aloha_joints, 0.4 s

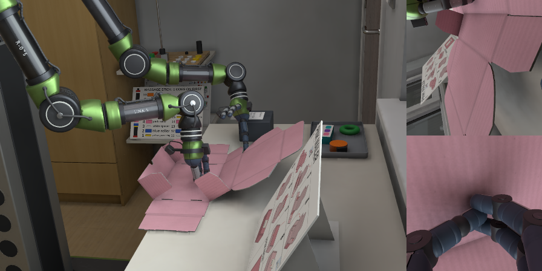R joints -27 11 79 -19 -96 -62, 497 -2 735, 7 35 -93, 0 94 35, 0, tips 0 3 140, 12 5 144, -12 4 145. L joints 19 19 63 35 -81 -125, 573 194 807, 3 -95 -32, 33 31 -89, 126, tips 0 75 146, 12 -74 146, -12 -74 147. Torso joints 627. Base. Camera 830 -1298 1390, -22 90 -36, 97 21 -8
[0.336, 0.327, 1.108, 0.616, -1.408, -2.176, 1.00, 0.000, 0.075, 0.146, 0.012, -0.074, 0.146, -0.012, -0.074, 0.147, -0.473, 0.192, 1.375, -0.325, -1.669, -1.083, 0.00, 0.000, 0.003, 0.140, 0.012, 0.005, 0.144, -0.012, 0.004, 0.145, 0.627, 0.000, 0.000, 0.000]

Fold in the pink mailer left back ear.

[0.318, 0.348, 1.014, 0.723, -1.368, -2.193, 1.00, 0.000, 0.075, 0.146, 0.012, -0.074, 0.146, -0.012, -0.074, 0.147, -0.478, 0.194, 1.349, -0.335, -1.656, -1.073, 0.00, 0.000, 0.016, 0.133, 0.012, -0.010, 0.139, -0.012, -0.011, 0.137, 0.626, 0.000, 0.000, 0.000]
